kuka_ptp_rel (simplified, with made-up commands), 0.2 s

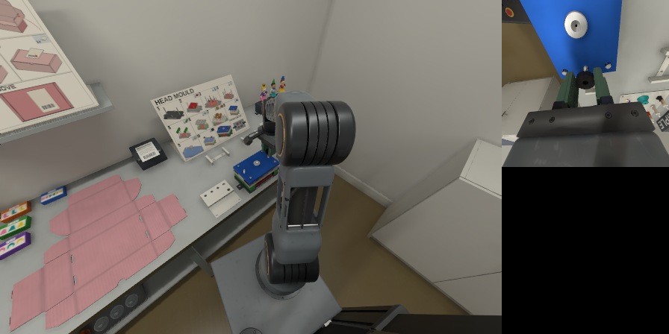R joints 24 12 108 0 60 -127, 435 -170 123, 0 0 -100, 97 23 0, 28. Torso joints 367. Base. Head -27 49. Camera 9 131 611, 58 -30 -76, -45 -89 0

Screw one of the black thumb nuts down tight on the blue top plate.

PTP_REL {A1 0.00, A2 0.17, A3 0.44, A4 0.00, A5 -0.62, A6 0.01}
GRIP(1.5)
